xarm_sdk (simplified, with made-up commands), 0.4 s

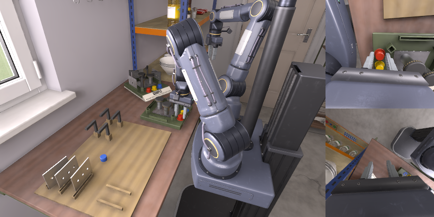R 191 -485 1113, 0 0 -100, -58 82 0, 40. L 275 -102 914, 0 0 -100, 99 -17 0, 33. Base. Camera 112 713 1482, 26 -80 -54, -95 -31 2
right.set_servo_cartesian([191.0, -484.6, 1113.4, 179.8, 0.1, -144.8])
right.set_gripper_position(309)
left.set_servo_cartesian([274.8, -101.6, 914.2, -179.9, 0.1, 80.4])
left.set_gripper_position(258)
base.move(0.0, 0.0, 0.0)

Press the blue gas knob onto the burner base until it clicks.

right.set_servo_cartesian([190.6, -484.2, 1113.4, 179.8, 0.1, -144.8])
left.set_servo_cartesian([303.3, -58.6, 955.1, -180.1, 0.5, 86.3])
base.move(0.1, 0.0, 0.0)
